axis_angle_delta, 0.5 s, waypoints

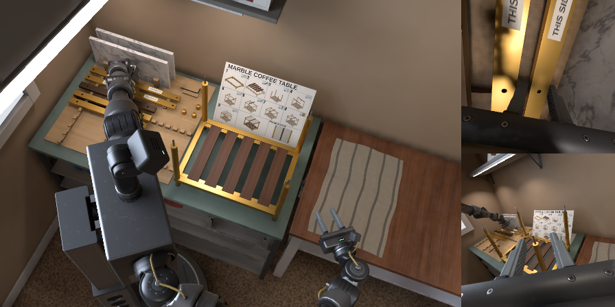R 626 -150 482, 1 99 -14, 100 -1 -1, 40. L 160 883 31, 19 24 -95, 58 75 30, 32. Base. Camera 97 -563 1849, 19 45 -87, 95 -30 5

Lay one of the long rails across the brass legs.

right position: 0.0 -0.1 0.1
left position: 1.6 -1.6 5.0; rotation: -0.02 0.94 -0.34 0.5; gripper: 0.0
base: 0.0 0.0 0.0
